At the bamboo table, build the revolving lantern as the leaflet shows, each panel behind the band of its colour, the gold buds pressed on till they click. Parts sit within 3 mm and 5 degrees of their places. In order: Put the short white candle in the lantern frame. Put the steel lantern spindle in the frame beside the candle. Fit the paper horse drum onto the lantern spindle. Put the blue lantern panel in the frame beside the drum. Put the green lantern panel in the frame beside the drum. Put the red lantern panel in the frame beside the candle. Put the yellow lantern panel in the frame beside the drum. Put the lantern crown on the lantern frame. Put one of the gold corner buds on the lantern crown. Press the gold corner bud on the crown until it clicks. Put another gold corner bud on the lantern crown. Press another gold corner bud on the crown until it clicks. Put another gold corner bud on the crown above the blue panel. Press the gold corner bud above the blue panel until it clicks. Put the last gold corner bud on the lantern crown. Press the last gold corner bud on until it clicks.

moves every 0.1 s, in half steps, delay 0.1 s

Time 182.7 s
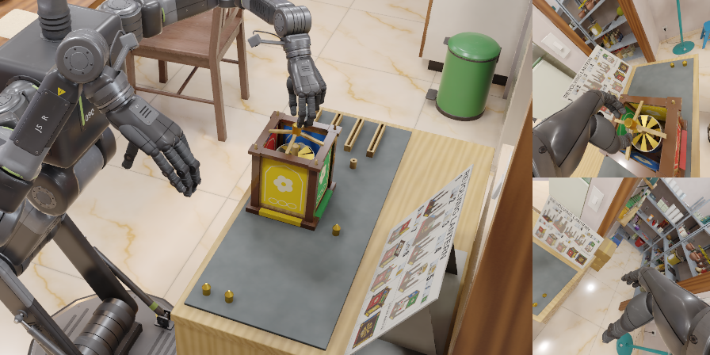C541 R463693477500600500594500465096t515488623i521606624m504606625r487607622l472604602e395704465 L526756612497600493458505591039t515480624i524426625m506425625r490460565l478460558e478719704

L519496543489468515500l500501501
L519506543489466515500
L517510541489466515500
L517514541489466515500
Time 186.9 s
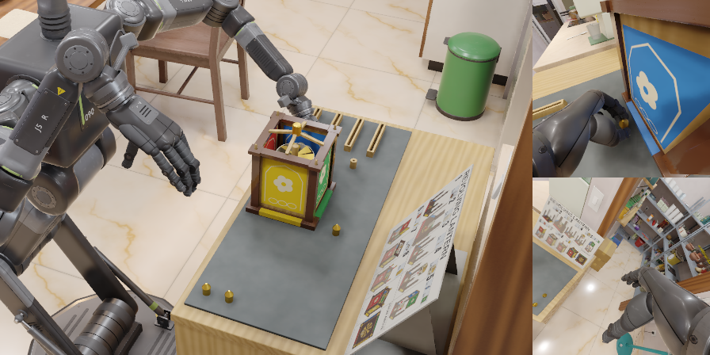C541 R463693477500600500594500465096t515488623i521606624m504606625r487607622l472604602e395704465 L538817635482590460409500541014t515469625i524440626m506441626r490460566l479461559e472736708

L498496500t501490497i499504498m500502498r500500497l501500497
L498488500i499504499
L498480500i499505499m500504499r500500497
L500482500i499505499r500500497l500500498
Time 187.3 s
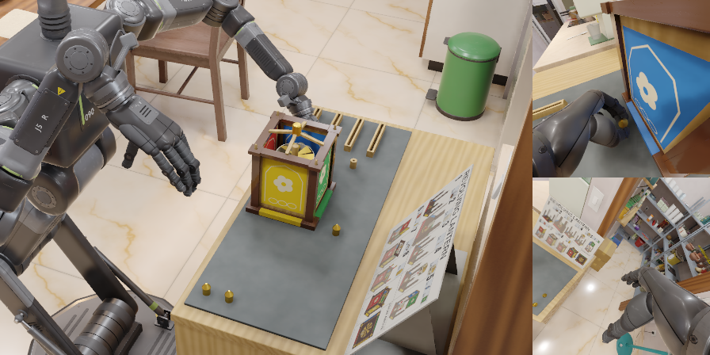C541 R463693477500600500594500465096t515488623i521606624m504606625r487607622l472604602e395704465 L538816635482590460409500541012t515467624i524440626m507440625r490460563l479461557e472735709

L500490500t501493498l500500498
hold
Lm499504498r500499497l501499498
hold
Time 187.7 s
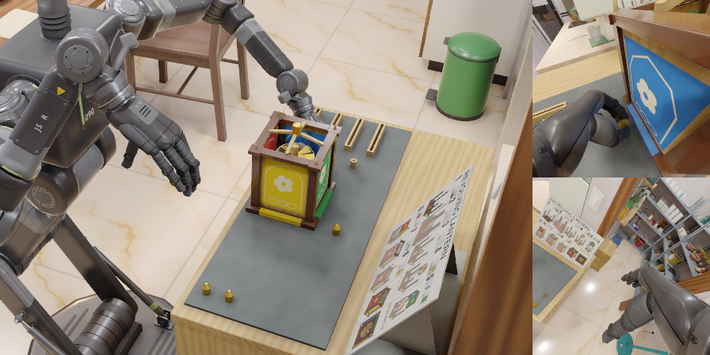C541 R463693477500600500594500465096t515488623i521606624m504606625r487607622l472604602e395704465 L538814635482590460409500541012t515467624i524440626m507440626r490460561l479461555e472735709

hold
Lr500499499l500499499
L498498498
hold
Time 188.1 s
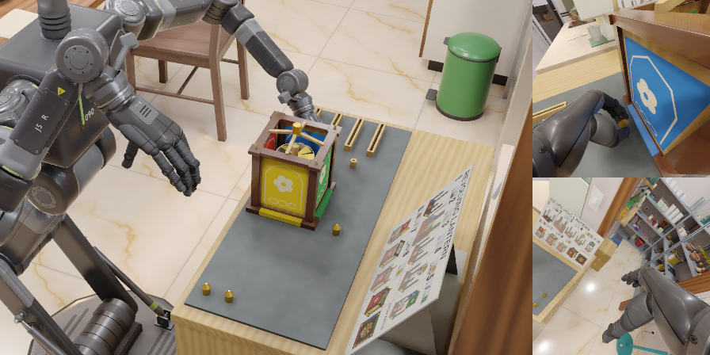C541 R463693477500600500594500465096t515488623i521606624m504606625r487607622l472604602e395704465 L538814635482590460409500541012t515467624i524440626m506441625r490459558l479459553e472735709

hold
hold
L500482500
L500462500
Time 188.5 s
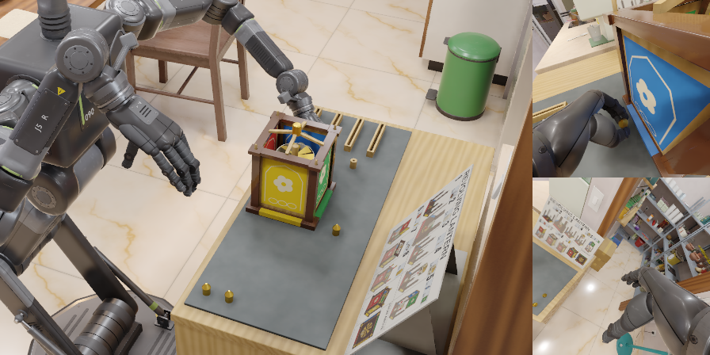C541 R463693477500600500594500465096t515488623i521606624m504606625r487607622l472604602e395704465 L538813635482590460409500541012t515467624i524440626m506441625r490458558l479459553e472735709

L498436500
L498418500
L498404500
L498398500e483464518
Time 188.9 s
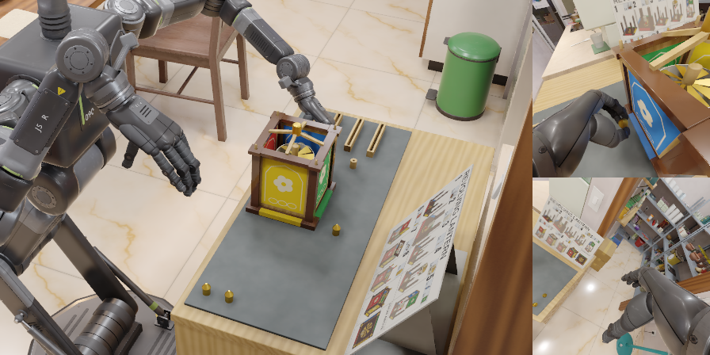C541 R463693477500600500594500465096t515488623i521606624m504606625r487607622l472604602e395704465 L538797635482590460409500540012t515467624i524440626m506441625r490458558l479459553e468729713

L500396498
L500394498
L503396495500500500500
L508398488
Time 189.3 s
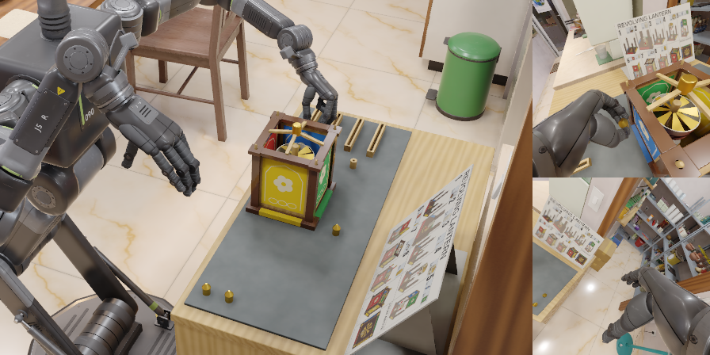C541 R463693477500600500594500465096t515488623i521606624m504606625r487607622l472604602e395704465 L538776635483590460408500540012t515467624i524440626m506441625r490458558l479459553e466724715

L520408471504498499500
L531426455506496499500
L540458440507494496500
L542490440507494496500e557488449
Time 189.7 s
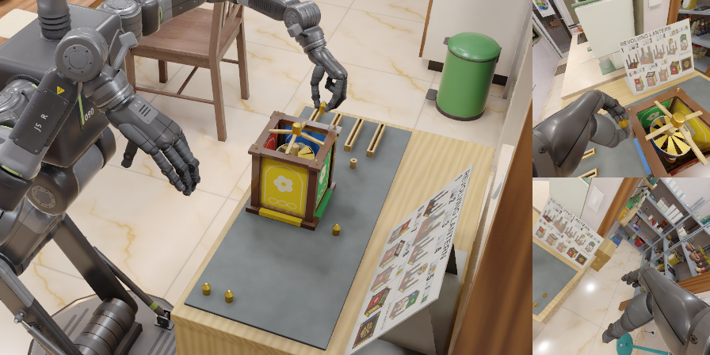C541 R462692477500600500594500465096t515488623i521606624m504606625r487607622l472604602e395704465 L544761627485592463407500538012t515467624i524440626m506441625r490458558l479459553e474721709

L531512455e542494458
L519516475502498498500
L505514493502498498500
L500504500
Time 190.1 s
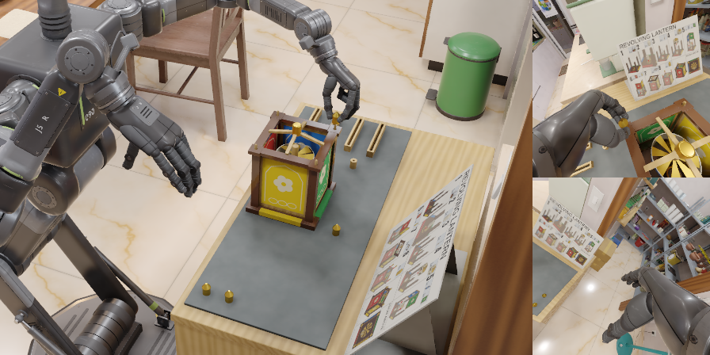C541 R463693477500600500594500465096t515488623i521606624m504606625r487607622l472604602e395704465 L550764620487593465407500536012t515467624i524440626m506441625r490458558l479459553e479721703

hold
hold
hold
L498500498
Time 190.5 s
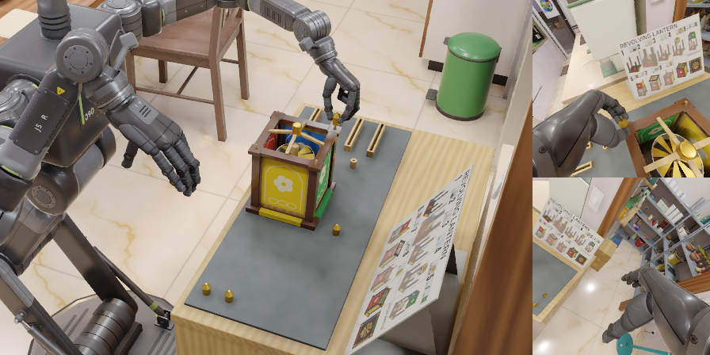C541 R463693477500600500594500465096t515488623i521606624m504606625r487607622l472604602e395704465 L550764620487593465407500536012t515467624i524440626m506441625r490458558l479459553e479721703

L496504499
L496508501500500502500
L497512503
L498512500
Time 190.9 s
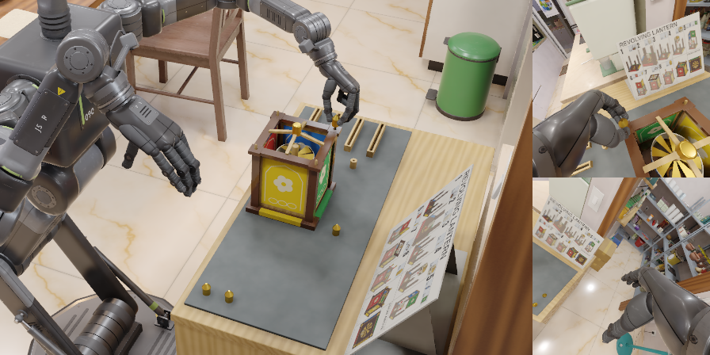C541 R463693477500600500594500465096t515488623i521606624m504606625r487607622l472604602e395704465 L549766620486593466407499536012t515467624i524440626m506441625r490458558l479459553e479721703

L498512500
L498506500
hold
L498498500
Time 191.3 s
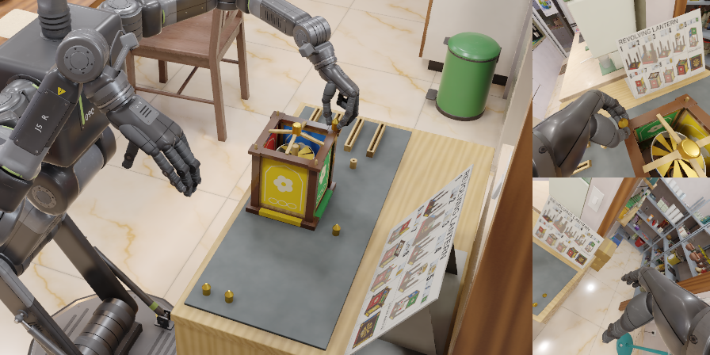C541 R463693477500600500594500465096t515488623i521606624m504606625r487607622l472604602e395704465 L549768620486593466407499536012t515467624i524440626m506441625r490458558l479459553e479722703

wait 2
Lt500497499i500503499m500501499
Lt499500500i500501500m500501500
Lt500501500i500499500m500499500
Lt500501500i500498500m500498500
Lt500502500i500497500m500497500
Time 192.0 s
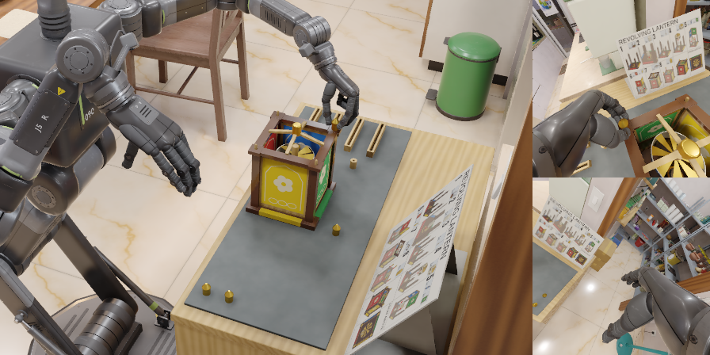C541 R463693477500600500594500465096t515488623i521606624m504606625r487607622l472604602e395704465 L549768620486593466407499536015t515469624i524439626m506439625r490458558l479459553e480722703

Lt500503500i500497500m500497500
Lt500505500i500493500m500494500r500500502l500501502
Lr500500504
Ll500501505
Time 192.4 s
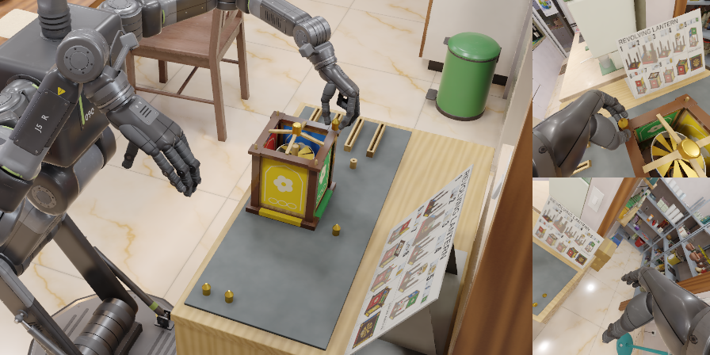C541 R463693477500600500594500465096t515488623i521606624m504606625r487607622l472604602e395704465 L549768620486593466407499536025t514473624i524433626m506434625r490458560l479460554e480722703

Li500499500r499500503l500501504
Ll500501504
Lr500500502l500500502
L498496500503500497500r500500502
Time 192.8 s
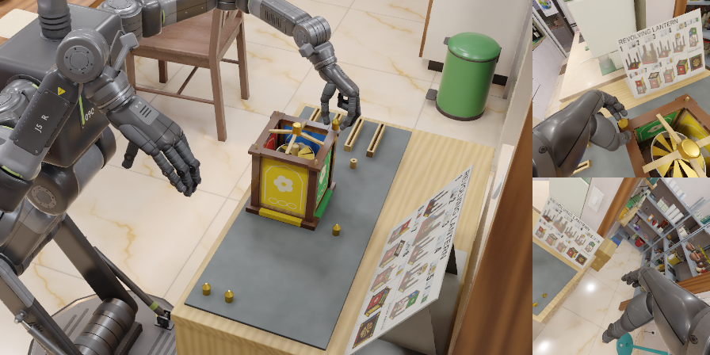C541 R463693477500600500594500465096t515488623i521606624m504606625r487607622l472604602e395704465 L549768620486593466407499536027t514474624i524432626m506433625r490458563l478461559e480722703

L498494498511500494500
L495490497521500492500r500501501l501500501
L495488495527500490500r500501501
L495488495529500490500
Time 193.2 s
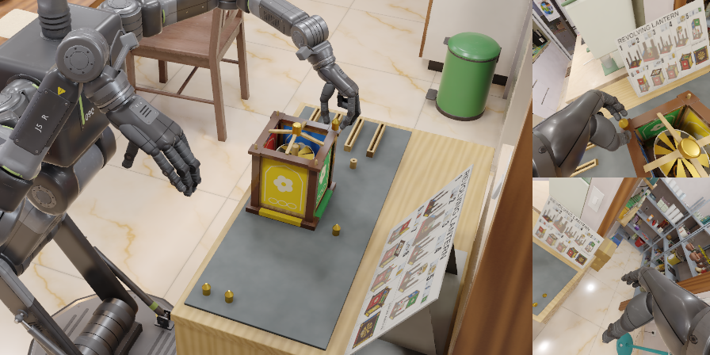C541 R463693477500600500594500465096t515488623i521606624m504606625r487607622l472604602e395704465 L549767620491597478407500536027t514474624i524432626m506433625r490459565l479461560e481720701

L497490495530500489500r500501501
L497490495529500490500
L497490497523500491500
L498492498515500493500
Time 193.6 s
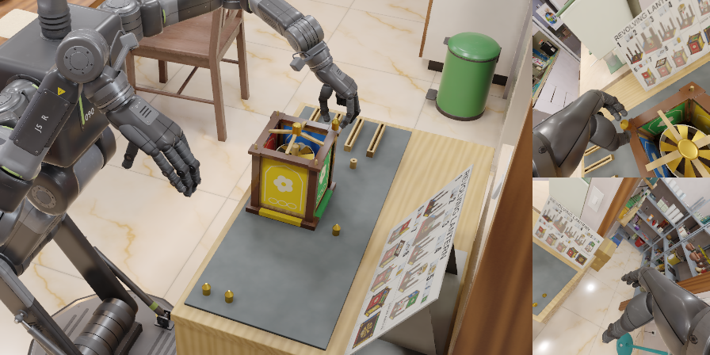C541 R463693477500600500594500465096t515488623i521606624m504606625r487607622l472604602e395704465 L549765619498600497407500536027t514474624i524432626m506433625r490460566l479461560e485718697

hold
hold
hold
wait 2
L497498503
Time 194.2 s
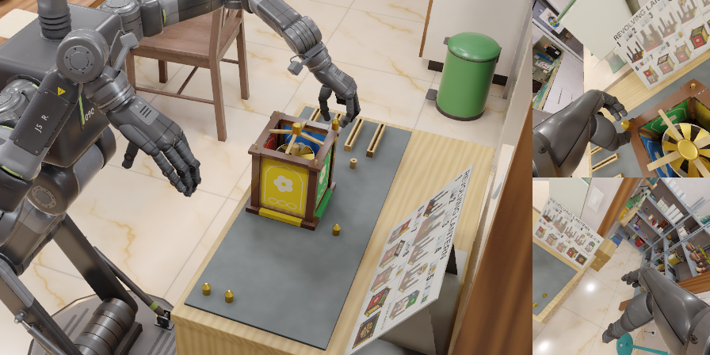C541 R463693477500600500594500465096t515488623i521606624m504606625r487607622l472604602e395704465 L549765619500600500407500536027t514474624i524432626m506433625r490460566l479461560e485717696

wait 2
L498498502
hold
Lt501497500i500504499m500502500
Lt501495500i500507499m500505500
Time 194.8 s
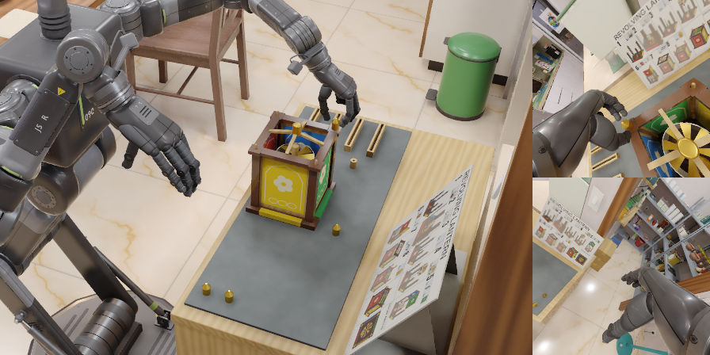C541 R463693477500600500594500465096t515488623i521606624m504606625r487607622l472604602e395704465 L549765620500600500407500536026t515474624i524433626m506433625r490460566l479461560e485717696

Li500506500
Lt500496500i500504500m500505500
Lt500496500i500504500m500505500
Lt500496500i500505500m500505500
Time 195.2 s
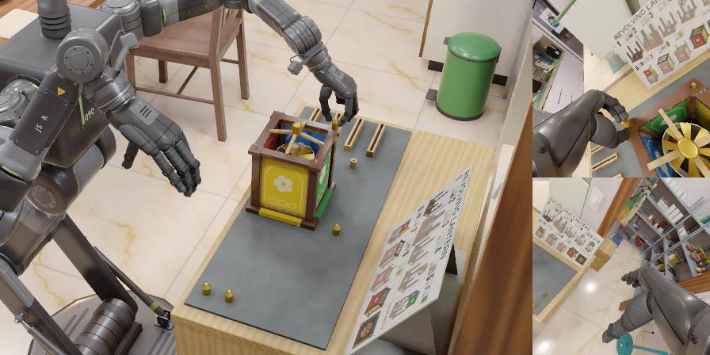C541 R463693477500600500594500465096t515488623i521606624m504606625r487607622l472604602e395704465 L549765620500600500407500536014t515468624i524439625m506439625r490460566l479461560e485717696

Lt500496500i500505500m500505500
Lt500498500i500505500m500505500
Lt500498499i499501499m500501499
Lt500493498i499503499m500502498r500500498l500500498
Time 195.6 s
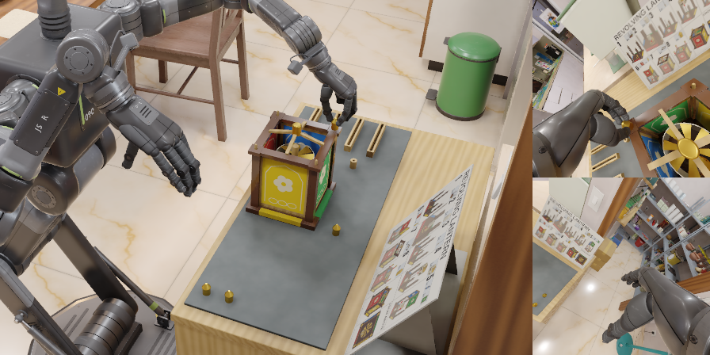C541 R463693477500600500594500465096t515488623i521606624m504606625r487607622l472604602e395704465 L549765620500600500407500536009t515467625i524443626m506443626r490460566l479461560e485717696

Li499502499r500500497l500500497
L498504500t500495498
L498508500t501496499r500500497l501500497
L498514502r500500497
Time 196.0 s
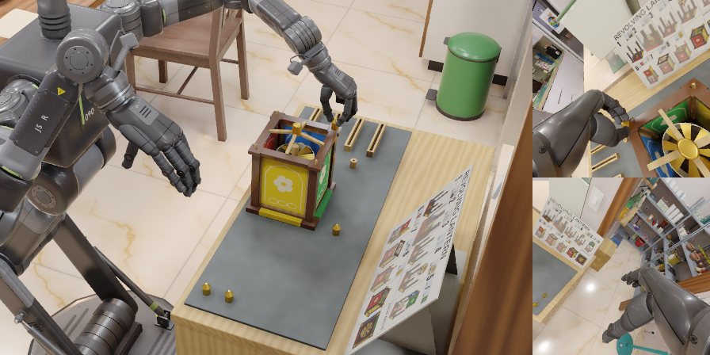C541 R463693477500600500594500465096t515488623i521606624m504606625r487607622l472604602e395704465 L549765619500600500407501536009t515466624i524443626m506442625r490460563l479461557e485718696

L497518503t501494499l500499498
L497522503m500503499r500499498l500499498
L498524502t501493498r500499498
L498524502i499503499r500499498l500499498
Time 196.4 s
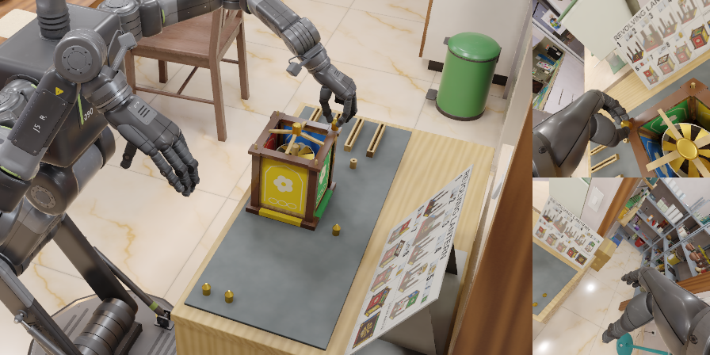C541 R462693477500600500594500465096t515488623i521606624m504606625r487607622l472604602e395704465 L549766619501600499407502536009t515466624i524443625m506442625r490460560l479460554e485718697

Lr500499498
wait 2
L498514502
L498504502
L498496502
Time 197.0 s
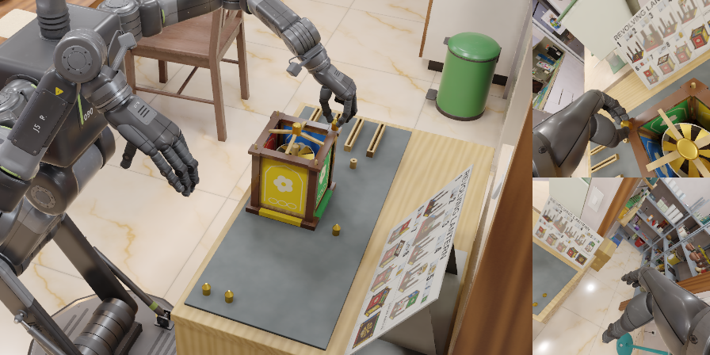C541 R462693477500600500594500465096t515488623i521606624m504606625r487607622l472604602e395704465 L549766619501600500407501536009t515466624i524443625m506442625r490459558l478459553e485718696

L498490502r500499499l500500499e498488498
L497490503
L496490501i499504499m500504498
Lt500498499i500502499l501500500
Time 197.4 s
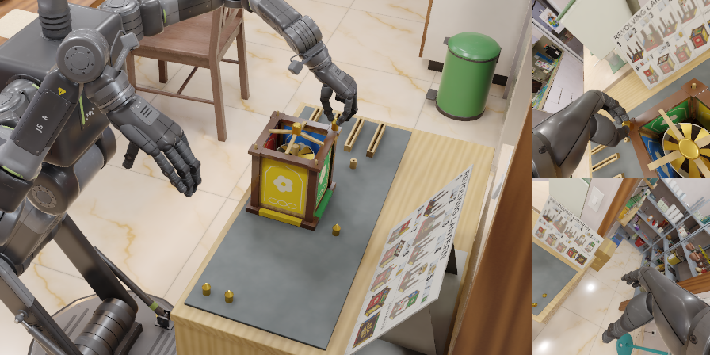C541 R463693477500600500594500465096t515488623i521606624m504606625r487607622l472604602e395704465 L549765620500600500407500536007t515464623i523443625m506441626r490458557l478459552e485717696

L498494500t500498500r500500501l501500501
hold
Lm500502500r500500502l500500501
Lm500501500l500500501
Lr500501501l500501501
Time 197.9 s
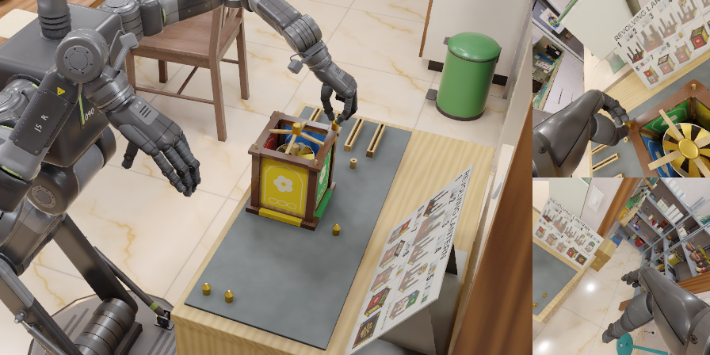C541 R463693477500600500594500465096t515488623i521606624m504606625r487607622l472604602e395704465 L549764620500600500407500536004t515463624i524445624m506443625r490458559l479459554e485716696

L496498501i500499501r500501501
L496490501t500502500i500496501m500497500r500500502l500500502
L498484500t500508501i500490501m500492501r499500503l501502503
L498484500t500513501i500487501m500488501r499500504l501502503
L498492502i500490500l501502503
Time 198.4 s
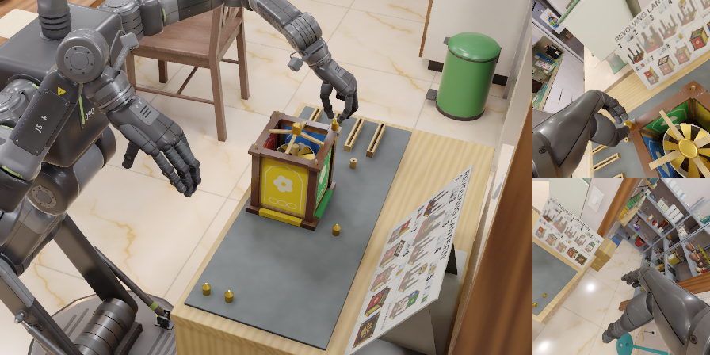C541 R463693477500600500594500465096t515488623i521606624m504606625r487607622l472604602e395704465 L549762619500600500407500536018t515469624i524436626m506436625r490459562l479461557e485716696

Lr500500502l500500502
Lr500500502
Li500499500l500499501
L498496498t500501500i500499500m500499500r500501501
L498488488504494499500t500505500i500495500m500495500r500501501
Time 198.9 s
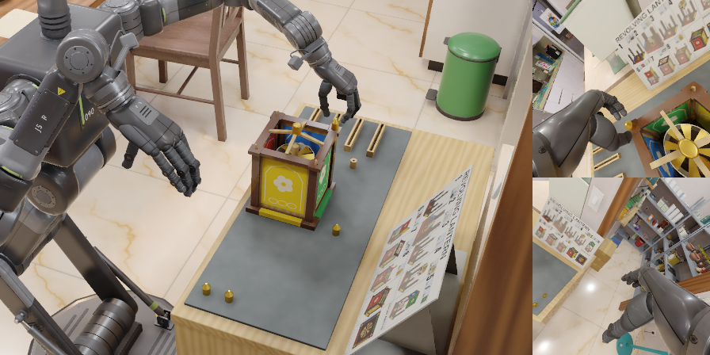C541 R463693477500600500594500465096t515488623i521606624m504606625r487607622l472604602e395704465 L549762620500600500407500536030t515476625i524431625m506431626r490459565l479461559e485716696

L500480473506488499500i500495500
L502488451510478500500
L500502434515470501500
L500514424516466501500
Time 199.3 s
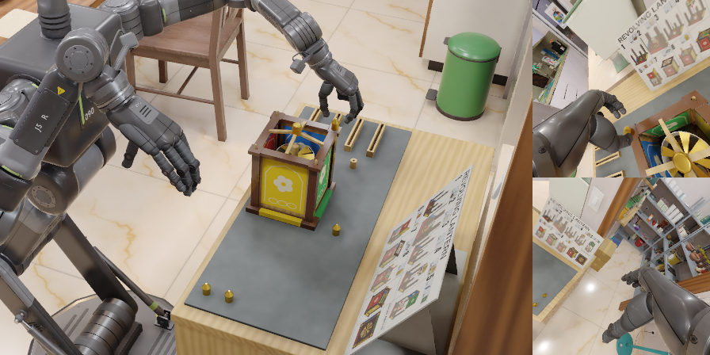C541 R463693477500600500594500465096t515488623i521606624m504606625r487607622l472604602e395704465 L549760612500600505403498525039t515480625i524426625m506426626r490460566l479461559e492713685

L502518424516466499500
L503522426516466499500e534490382
L503524428516466499500
L501522428516466499500
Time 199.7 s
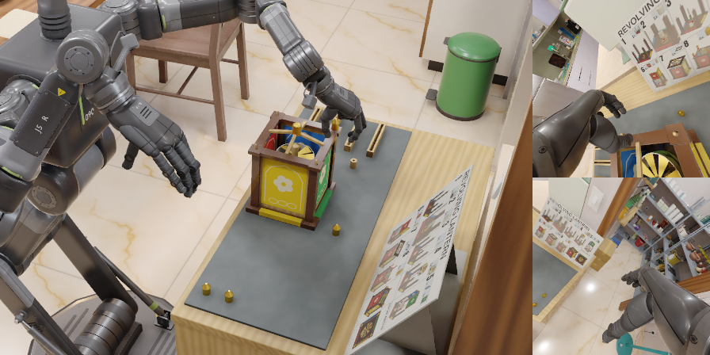C541 R463693477500600500594500465096t515488623i521606624m504606625r487607622l472604602e395704465 L550765597497599517400497499039t515480625i524426625m506426626r490460566l479461559e499712660

L501528428516466501500
L502542432516468499500
L501560438514470499500
L501578457510478498500
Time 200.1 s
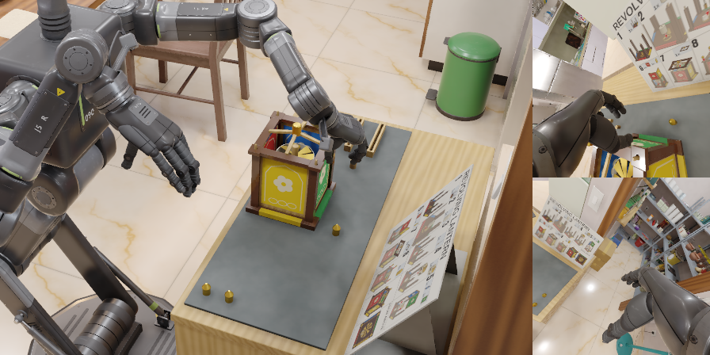C541 R463693476500600500594500465096t515488623i521606624m504606625r487607622l472604602e395704465 L551772582492596527403499475039t515480625i524426625m506426626r490460566l479461559e499718633

L502590479504488499500
L499594496e489548470
L498590502
L498586502
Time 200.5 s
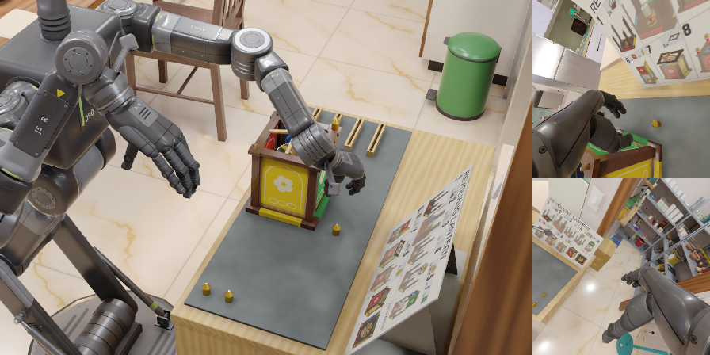C541 R463693477500600500594500465096t515488623i521606624m504606625r487607622l472604602e395704465 L551791577489595529406499467039t515480625i524426625m506426626r490460566l479461559e496728624

L498580502
L498562500
L500542502
L501520504
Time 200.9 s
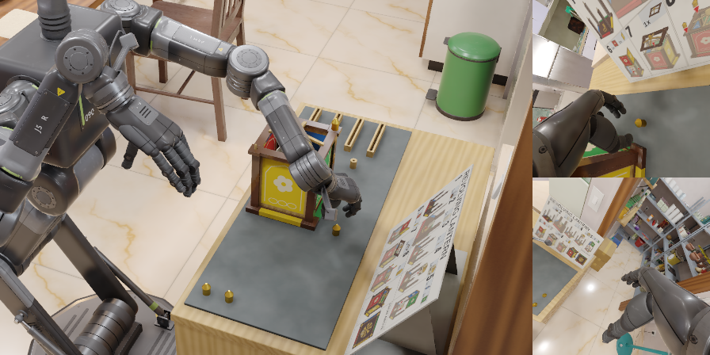C541 R463693476500600500594500465096t515488623i521606624m504606625r487607622l472604602e395704465 L551806577489595529406499467039t515480625i524426625m506426626r490460566l479461559e494737621

L498508502
hold
hold
hold
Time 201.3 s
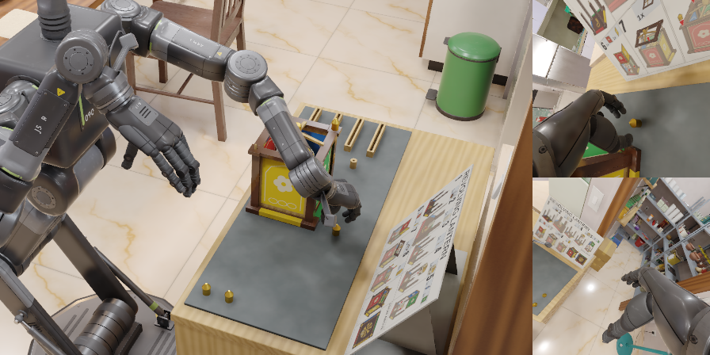C541 R463693477500600500594500465096t515488623i521606624m504606625r487607622l472604602e395704465 L551809577490595529405500467039t515480625i524426625m506426626r490460566l479461559e493737621

L500514502t500493500i500505500m500506500
L502532502502500500500
L500540502i500505500
L498534502t500496499i500502500m500502499
